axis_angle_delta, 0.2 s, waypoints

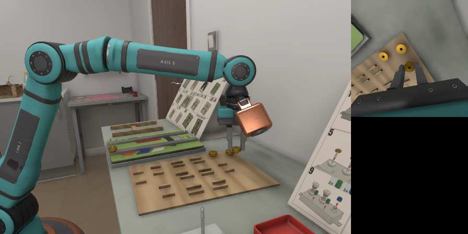R 647 -568 54, 0 0 -100, 74 -67 0, 26. Camera 112 -980 310, 58 78 -24, 79 -61 -4

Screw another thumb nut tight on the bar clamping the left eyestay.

position: -0.3 4.7 2.6; rotation: 0.00 0.00 1.00 10.5; gripper: 2.1
